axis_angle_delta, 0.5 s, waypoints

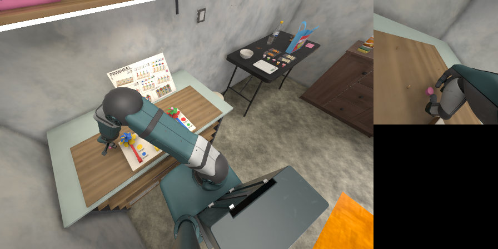R 513 396 22, 0 0 -100, 77 64 0, 11, tips 17 28 106, 17 66 108, 7 44 74. Base. Camera 1 138 752, 48 -27 -84, -49 -87 0

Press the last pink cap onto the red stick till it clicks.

position: -0.4 0.6 -1.2; rotation: 0.00 -0.03 1.00 0.5; gripper: 1.1; thumb: 0.0 0.0 0.0; index: 0.0 0.0 0.0; middle: 0.0 0.0 0.0
base: 0.0 0.0 0.0
